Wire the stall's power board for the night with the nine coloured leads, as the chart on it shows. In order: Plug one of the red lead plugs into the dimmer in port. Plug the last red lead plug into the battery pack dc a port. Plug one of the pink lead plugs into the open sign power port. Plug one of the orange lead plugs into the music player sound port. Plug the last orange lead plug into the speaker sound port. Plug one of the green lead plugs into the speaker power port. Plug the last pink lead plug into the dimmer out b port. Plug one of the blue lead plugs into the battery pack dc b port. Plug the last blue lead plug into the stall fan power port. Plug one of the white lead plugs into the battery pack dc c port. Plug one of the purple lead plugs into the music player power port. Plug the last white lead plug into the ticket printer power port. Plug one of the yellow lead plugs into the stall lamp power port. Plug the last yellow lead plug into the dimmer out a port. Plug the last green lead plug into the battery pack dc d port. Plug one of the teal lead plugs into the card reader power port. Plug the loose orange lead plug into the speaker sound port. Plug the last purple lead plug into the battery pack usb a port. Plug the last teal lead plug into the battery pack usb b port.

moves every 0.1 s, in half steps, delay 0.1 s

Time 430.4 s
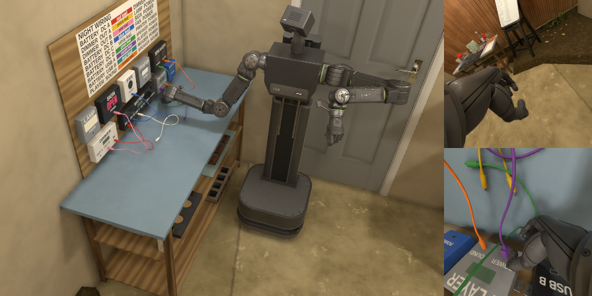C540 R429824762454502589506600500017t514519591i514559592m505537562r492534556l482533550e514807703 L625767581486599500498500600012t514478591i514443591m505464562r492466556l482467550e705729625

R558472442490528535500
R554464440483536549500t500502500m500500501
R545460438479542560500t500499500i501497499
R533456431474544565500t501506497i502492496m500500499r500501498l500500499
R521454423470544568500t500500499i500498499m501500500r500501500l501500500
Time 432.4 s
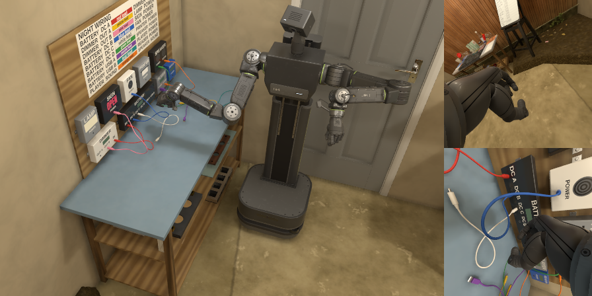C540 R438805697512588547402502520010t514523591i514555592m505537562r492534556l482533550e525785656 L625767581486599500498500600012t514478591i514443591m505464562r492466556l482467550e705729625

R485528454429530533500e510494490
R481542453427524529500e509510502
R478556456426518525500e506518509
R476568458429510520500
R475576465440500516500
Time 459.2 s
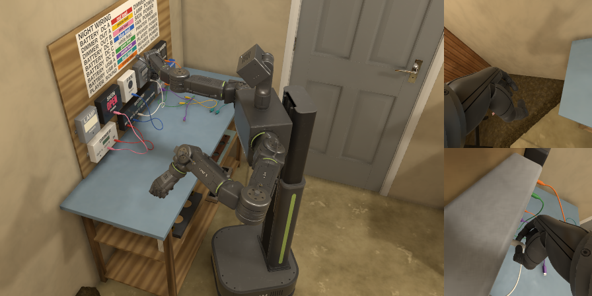C540 R412786734462592489537526589000t509531590i515548593m505538552r492535547l482535543e462738655 L458767502493599512586500551012t514478591i514443591m505464562r492466556l482467550e535729455

hold
hold
hold
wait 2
R498498498
R494498499
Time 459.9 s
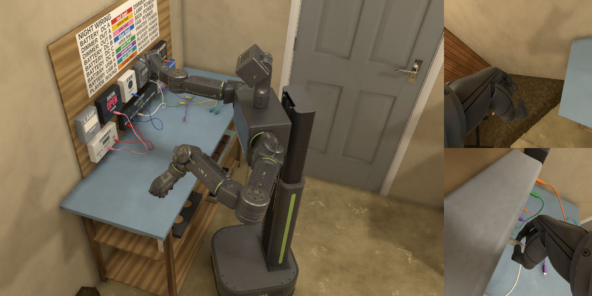C540 R412786733462592489537526589000t512530591i516547593m505538552r492535547l482535543e462738653 L458767502493599512586500551012t514478591i514443591m505464562r492466556l482467550e535729454

R490496502
R488496503
R486500503
R488502503
R488502503
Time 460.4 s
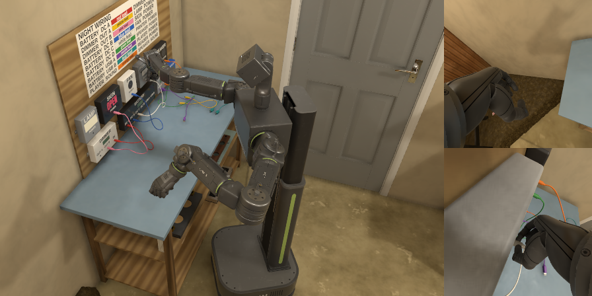C540 R412786734462592489537526589000t510531590i515548593m505538552r492535547l482535543e463739655 L458767502493599512586500551012t514478591i514443591m505464562r492466556l482467550e535729455

R489500505
R488500503
R488500501
hold
hold
R488500503
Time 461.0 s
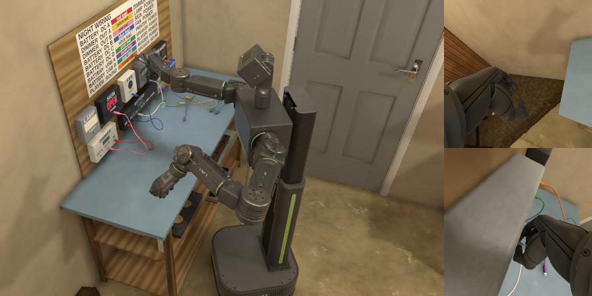C540 R411786734462592489538526589000t509531590i515548593m505538552r492535547l482535543e463739656 L458767502493599512586500551012t514478591i514443591m505464562r492466556l482467550e535729455

R490500502
R494500501
R498502498
R503502497
R505502497
R505500497
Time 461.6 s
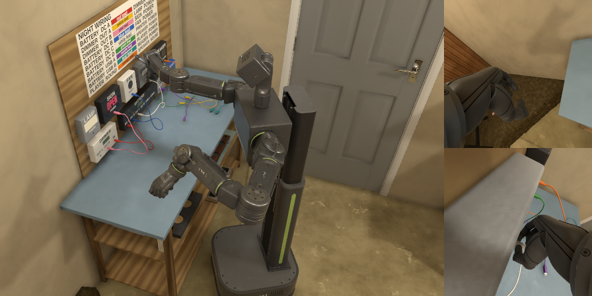C540 R411786734462592489537526589000t510531590i515548593m505538552r492535547l482535543e462739655 L458767502493599512586500551012t514478591i514443591m505464562r492466556l482467550e535729455

hold
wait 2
Rt505519488i504479485r500501500
Rt501507497i501492496
Rt500499500i500501500r500499500
Rt500499500r500499500
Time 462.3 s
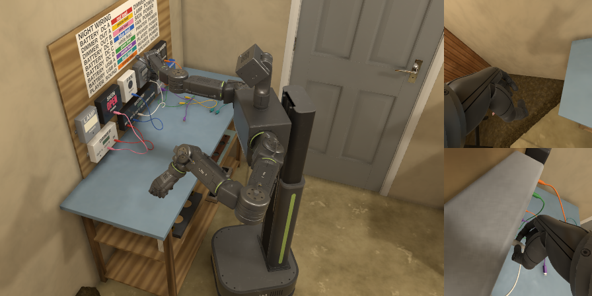C540 R412786733462592489537526589000t511530591i516547593m505538552r492536547l482535543e462738654 L458767503493599512586500551012t514478591i514443591m505464562r492466556l482467550e535729454

Rt500498500i500502500
Rt500498500i500502500
Rt501494500i499506499m500500502r500500501l500500501
Rt502491500i499509498m500499505r500500503l500499503
Rt503494500i499506498m500498506r500501504
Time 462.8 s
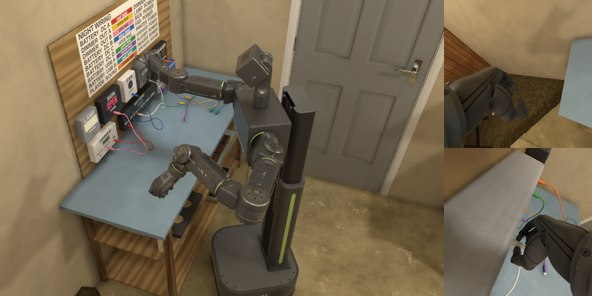C540 R412786733462592489537526589008t511525591i515553593m505538553r492535548l482535543e462738653 L458767502493599512586500551012t514478591i514443591m505464562r492466556l482467550e535729454

Rt502499500m500499506r500499505l501498505
Ri500499500m500500505r500500503l500500503
Rr500500503l500500503
Rt501501500r500500502l500500501
R506498499m500500501l500500501
R510498498r500500501l500500501e499494494
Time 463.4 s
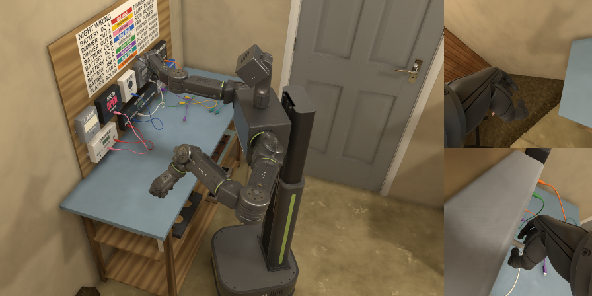C540 R412786733462592489537526589011t514522591i514556592m505536561r492534554l482534548e462738653 L458767502493599512586500551012t514478591i514443591m505464562r492466556l482467550e535729454

R518496496r500500501e497490486
R523494495l501499501e497488478
R531486493e495484477
R537474493t500502500i500497500
R548460493t500505500i500495500
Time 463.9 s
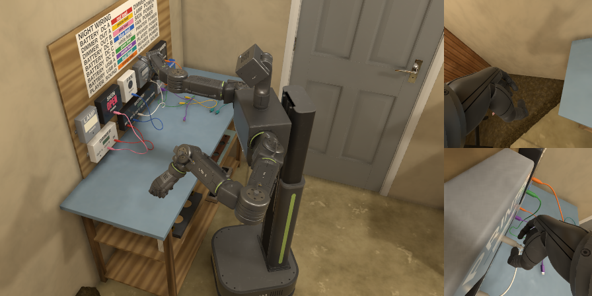C540 R415786733462592489537526589011t514523591i514556592m505536562r492534555l482533550e461736650 L458767503493599512586500551012t514478591i514443591m505464562r492466556l482467550e535729454

R557450491500498498500i501495500
R572448484501496494500i501495500
R589452476504492489500i501496500
R609464467506488482500t500501500e499462434
R625482461511484477500t500501500e500470428
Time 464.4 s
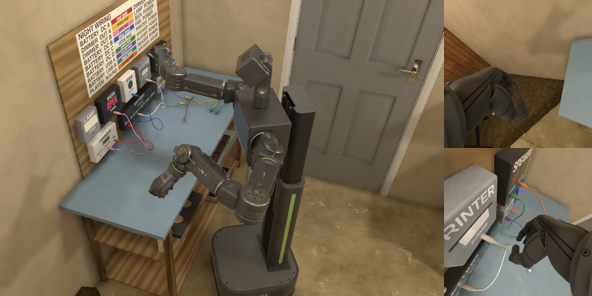C540 R428777730464593489536525590003t515528591i515550592m505536562r492534555l482533550e460728642 L458767503493599512586500551012t514478591i514443591m505464562r492466556l482467550e535729455

R635502463517484474500t500499499e501484424
R640522468523484474500t501504497i501494497m500500499l500500499
R635544479526488480500t500502500i500499500m500500501l500500501
R622560488527494484500t500504499i500496498m500501500l500501500
R600570498524498490500t500500501i499503501m500500501l500500501
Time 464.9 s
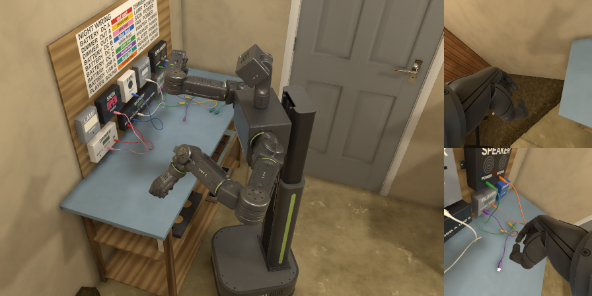C540 R455778723479598498528508596000t515530589i516545591m505536562r492534555l482533550e460725627 L458767502493599512586500551012t514478591i514443591m505464562r492466556l482467550e535729455

R579568503519502496500t500500501
R552556504514502499500
R532538505508500500500
R517522502
hold
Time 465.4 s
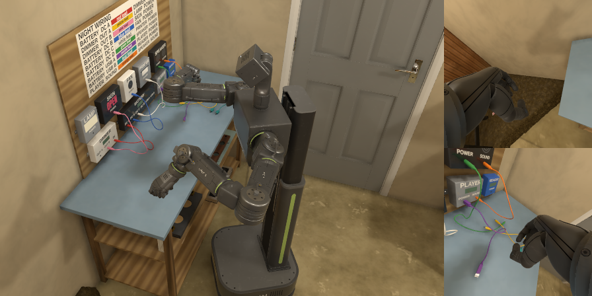C540 R470790723482598511527494596000t515531591i515548591m505536563r492534555l482533550e459734624 L458767502493599512586500551012t514478591i514443591m505464562r492466556l482467550e535729454

hold
hold
hold
B498497500
B493488500
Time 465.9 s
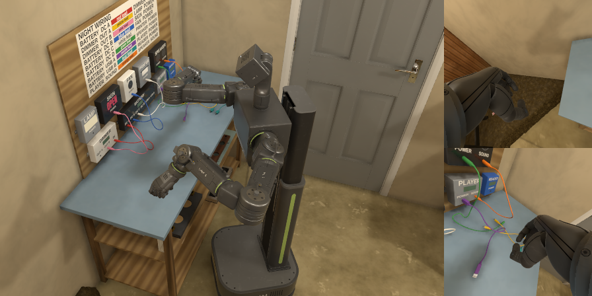C540 R471792723483598511527494596000t515531591i515548591m505536563r492534555l482533550e459735625 L458767502493599512586500551012t514478591i514443591m505464562r492466556l482467550e535729454

B486476501
B479465501
B474456501
B471451501
B470449502
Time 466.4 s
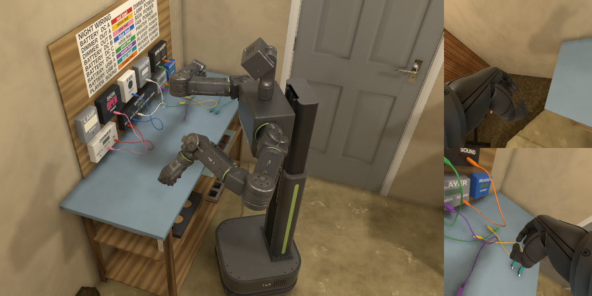C540 R477792742482598511527494596000t515531591i515548591m505536563r492534555l482533550e465735641 L465767521493599512586500551012t514478591i514443591m505464562r492466556l482467550e541728470

B471451502
B474456502
B478464501
B485475500
B493488500
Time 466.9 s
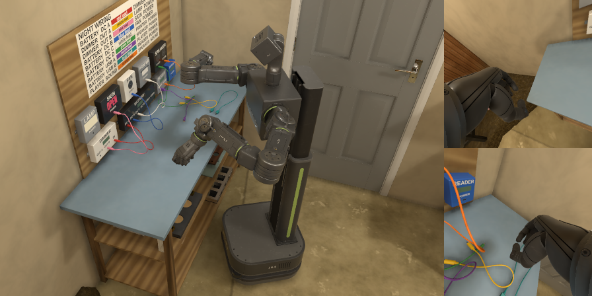C540 R486792768482598511526494596000t515531591i515548591m505536563r492534555l482533550e474735666 L475767547493599511586500552012t514478591i514443591m505464562r492466556l482467550e552729497

hold
hold
hold
hold
hold
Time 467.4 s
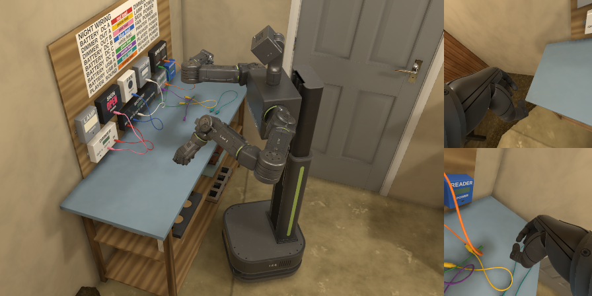C540 R486791768483598512526493596000t515531591i515548591m505536563r492534555l482533550e476735670 L475768547493599512586500552012t514478591i514443591m505464562r492466556l482467550e553729500

hold
hold
hold
hold
hold
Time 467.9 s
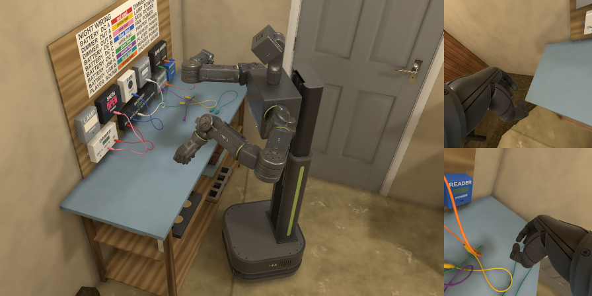C540 R486792768482598511526494596000t515531591i515548591m505536563r492534555l482533550e476735670 L475768547493599512586500552012t514478591i514443591m505464562r492466556l482467550e553729500

R504508501498498502500
R508516498499494504500
R513534495497486507500
R519552494496478509500
R526578490494470512500
